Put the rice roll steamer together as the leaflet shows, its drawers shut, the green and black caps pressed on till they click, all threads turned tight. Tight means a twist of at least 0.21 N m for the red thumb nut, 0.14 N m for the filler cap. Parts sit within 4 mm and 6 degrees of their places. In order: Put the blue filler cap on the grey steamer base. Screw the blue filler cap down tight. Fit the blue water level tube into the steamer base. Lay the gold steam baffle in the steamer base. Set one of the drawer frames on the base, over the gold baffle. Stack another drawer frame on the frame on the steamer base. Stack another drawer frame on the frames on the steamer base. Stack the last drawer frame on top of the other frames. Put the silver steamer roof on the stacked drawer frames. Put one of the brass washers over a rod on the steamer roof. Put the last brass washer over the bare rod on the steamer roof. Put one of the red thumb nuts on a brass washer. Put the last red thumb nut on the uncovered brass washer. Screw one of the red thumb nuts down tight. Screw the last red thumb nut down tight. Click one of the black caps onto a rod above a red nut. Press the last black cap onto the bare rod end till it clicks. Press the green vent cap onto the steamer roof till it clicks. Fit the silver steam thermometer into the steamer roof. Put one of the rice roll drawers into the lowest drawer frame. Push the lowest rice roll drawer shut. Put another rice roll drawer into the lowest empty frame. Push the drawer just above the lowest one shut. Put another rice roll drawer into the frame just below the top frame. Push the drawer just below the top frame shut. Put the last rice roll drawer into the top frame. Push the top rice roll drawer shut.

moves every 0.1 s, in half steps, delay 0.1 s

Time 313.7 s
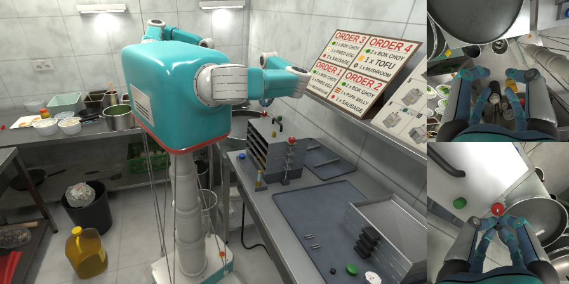C532 R562619527501600500475500597009t500490622i510500623m500512622r488500622e568569456 L490610577500600500574500433040t500526623i526500623m500473623r473500623e422539599

hold
hold
hold
hold
R497498497t500522485i469500475m500469476r531500476
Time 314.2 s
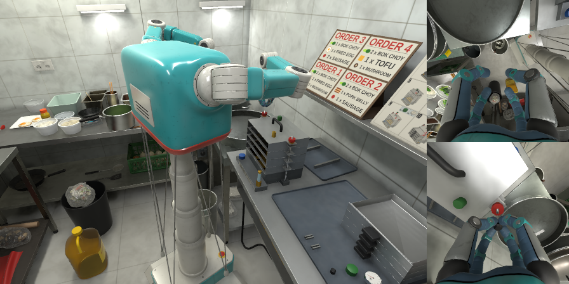C532 R562618527501600500475500597009t500490622i510500623m500512622r488500622e568569456 L489610577500600500574500433040t500526623i526500623m500473623r473500623e422539599

R494502495t500528477i461500462m500462463r538500463
R494504492t500528476i461500460m500461462r538500462
R495504490r538500463
R495504490i461500461
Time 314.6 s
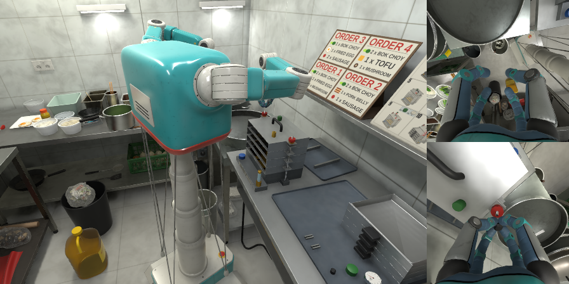C532 R561619526501600500475500597008t500491622i510500622m500512622r489500622e568570455 L489610577500600500574500433040t500526623i526500623m500473623r473500623e422539599

R496504492
R495504493
R495504493
R495504496
